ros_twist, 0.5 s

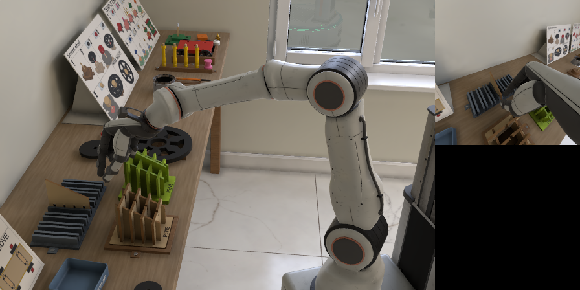R 573 -410 167, 43 17 -89, 31 -95 -2, 1, tips 21 51 176, 22 83 179, 9 62 105, -14 58 93, -31 56 85. Base. Camera 635 891 1023, -23 -82 -52, -96 26 1

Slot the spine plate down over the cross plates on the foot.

twist: {linear: {x: 0.054, y: -0.035, z: -0.026}, angular: {x: -0.01, y: -0.06, z: -0.57}}
gripper: {position: 0.002}
thumb: {thumb_x: 0.000, thumb_y: -0.002, thumb_z: 0.002}
index: {index_x: 0.000, index_y: 0.000, index_z: 0.000}
middle: {middle_x: 0.000, middle_y: 0.000, middle_z: 0.000}
ring: {ring_x: 0.000, ring_y: 0.000, ring_z: 0.000}
little: {little_x: 0.000, little_y: 0.000, little_z: 0.000}
cmd_vel: {linear: {x: 0.000, y: 0.000}, angular: {z: 0.000}}
